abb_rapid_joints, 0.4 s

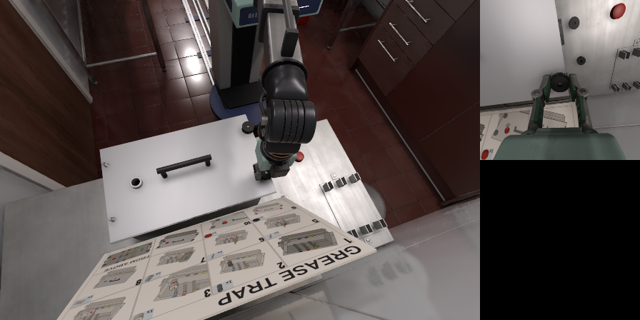R joints 20 96 145 145 0 -96 168, 751 -252 208, -1 0 -100, 14 99 0, 32. Torso joints 589. Camera 932 -418 767, -38 19 -91, 32 95 6
MoveAbsJ [19.7,96.1,144.9,144.9,-0.2,-96.4,168.0], vmax, fine, tool0;
g_MoveTo 32.1;
Set_torso [589.4];

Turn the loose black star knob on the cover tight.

MoveAbsJ [19.6,96.2,144.8,144.8,-0.7,-96.3,142.1], vmax, fine, tool0;
g_MoveTo 46.2;
